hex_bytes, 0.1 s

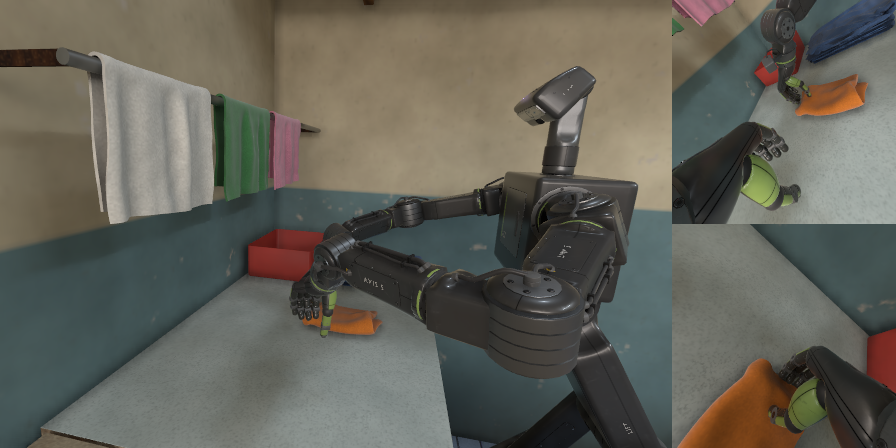R -38 450 921, 25 97 -5, -95 26 20, 41, tips 15 19 124, 21 75 126, 4 74 125, -13 74 122, -28 77 109. L -23 355 656, -3 100 8, 40 9 -91, 49, tips 14 -15 125, 21 -79 125, 4 -79 125, -13 -80 121, -28 -82 109. Base. Camera 487, 1 21 98, 100 -4 0

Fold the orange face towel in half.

80180B7AA7CE7FC80279E8008008008008008008008008008008008008008008008008008008008008007C4800800800800800800800800800800800800800800800800800800
